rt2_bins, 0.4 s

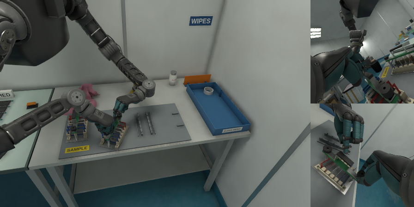R 265 -138 919, 0 -1 -100, 100 -2 0, 12, tips 15 28 124, 16 66 125, 6 45 63, -10 43 55. L 290 -54 947, -45 -53 -72, 47 54 -70, 0, tips 21 -44 80, 17 -47 124, 6 -44 74, -10 -40 66. Base. Camera 484 -707 1568, 0 78 -63, 100 5 5

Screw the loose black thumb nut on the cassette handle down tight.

0 128 128 123 128 128 130 255 128 128 128 128 128 128 128 128 128 128 128 128 128 128 128 128 128 128 255 128 128 128 128 128 128 128 128 128 128 128 128 128 128 128
